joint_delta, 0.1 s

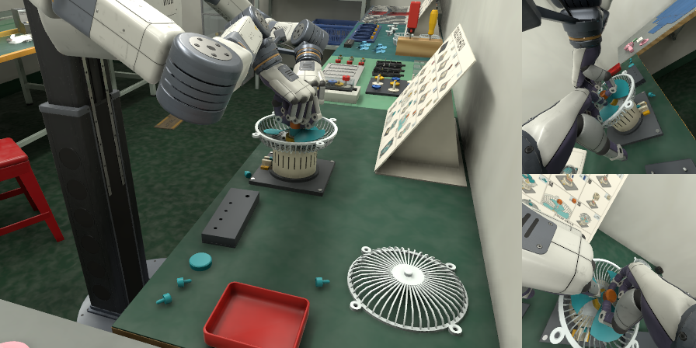R joints 66 18 -93 120 30 -107 108, 430 -1 110, 2 0 -100, 98 -22 2, 9, tips 18 29 107, 18 62 109, 6 45 62, -10 43 56, -22 42 51. L joints 24 49 -44 118 84 -48 -40, 417 76 100, 8 -33 -94, -19 92 -34, 63, tips 15 6 125, 15 -101 125, 6 -44 74, -10 -40 66, -21 -39 60. Torso joints 728. Base. Camera 628 -820 459, -28 83 -48, 95 32 0

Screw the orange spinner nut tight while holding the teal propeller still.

R500500503495504501499491t503512495i503487492m500499500r500500500l500500500 L514488474487460468525485t500500500i505534502m500500500r500500500l500500500 T499 B500500500
